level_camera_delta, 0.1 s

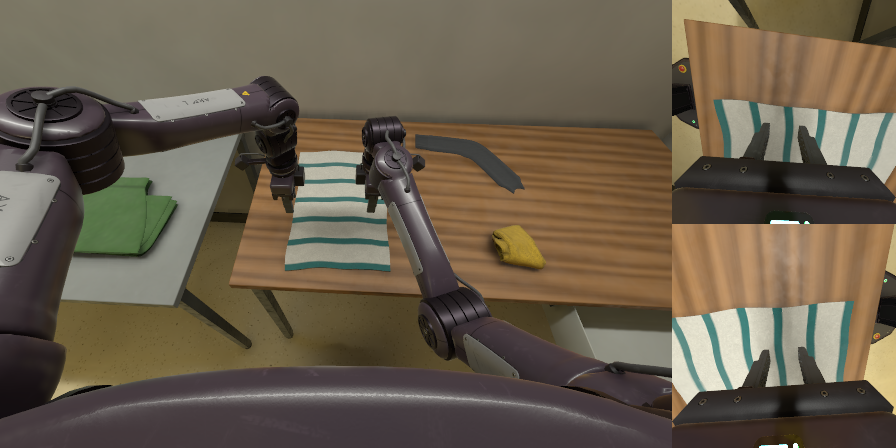R 91 564 449, 0 100 0, -3 0 -100, 40. L -119 569 452, 0 100 1, 3 -1 100, 40. Base. Head 0 56. Camera 1476, 0 83 56, 100 0 0

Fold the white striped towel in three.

R502505500 L502504500500500500500 B500500500 E501500
